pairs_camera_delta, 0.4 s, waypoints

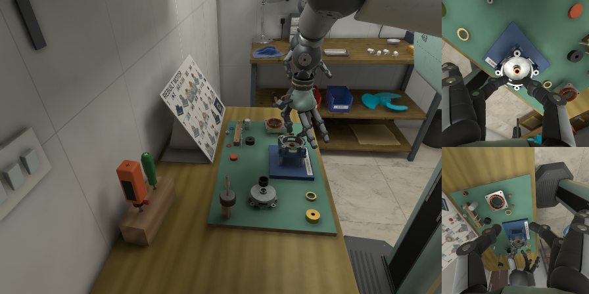R 288 -261 1004, -1 90 43, 97 12 -22, 48, tips 0 -34 145, 23 100 132, 0 32 146, -23 100 132. L 233 -50 868, 2 83 56, -55 -46 70, 23, tips 0 21 145, 23 -98 134, 0 -20 147, -23 -102 129. Base. Camera 1459, -4 -82 -58

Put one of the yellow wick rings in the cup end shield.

R: position x=+0 y=+0 z=-1 rotation rx=+0.1 ry=+0.0 rz=+0.0 grip=+1 thumb thumb_x=+0 thumb_y=+0 thumb_z=+0 index index_x=+0 index_y=+4 index_z=-4 middle middle_x=+0 middle_y=+1 middle_z=+0 ring ring_x=+0 ring_y=+4 ring_z=-4 | L: position x=+12 y=+48 z=-56 rotation rx=+0.0 ry=+0.4 rz=-0.7 grip=+18 thumb thumb_x=+0 thumb_y=+9 thumb_z=+0 index index_x=+0 index_y=-4 index_z=-3 middle middle_x=+0 middle_y=-9 middle_z=+0 ring ring_x=+0 ring_y=+0 ring_z=+1 | base forward=+0 left=+0 turn_left=+0.0
